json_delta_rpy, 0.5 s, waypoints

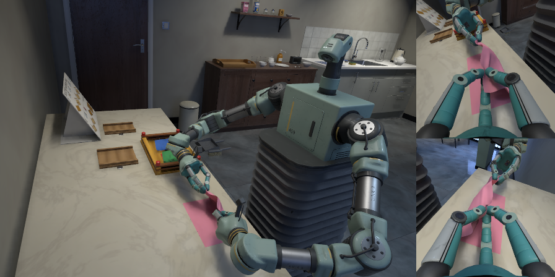R 469 -44 83, -14 94 -31, 96 5 -27, 0, tips 0 -9 148, 6 4 149, -5 6 149. L 477 110 84, -19 -93 -31, -96 10 27, 0, tips 0 8 148, 4 -7 148, -7 -5 148. Base. Camera 867 716 693, -42 -80 -43, -90 42 9

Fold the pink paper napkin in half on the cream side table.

{"right": {"position": {"x": 34.0, "y": -3.0, "z": -35.6}, "rotation": {"roll": -10.1, "pitch": 22.9, "yaw": -15.8}, "thumb": {"thumb_x": 0.0, "thumb_y": 10.1, "thumb_z": -4.7}, "index": {"index_x": -11.7, "index_y": -7.1, "index_z": -6.8}, "middle": {"middle_x": 11.4, "middle_y": -9.0, "middle_z": -7.5}}, "left": {"position": {"x": 36.0, "y": -1.0, "z": -35.4}, "rotation": {"roll": 11.1, "pitch": 22.2, "yaw": 15.7}, "thumb": {"thumb_x": 0.0, "thumb_y": -9.0, "thumb_z": -4.5}, "index": {"index_x": -7.9, "index_y": 8.2, "index_z": -5.3}, "middle": {"middle_x": 9.4, "middle_y": 6.8, "middle_z": -6.1}}, "base": {"forward": 0.0, "left": 0.1, "turn_left": 0.0}}
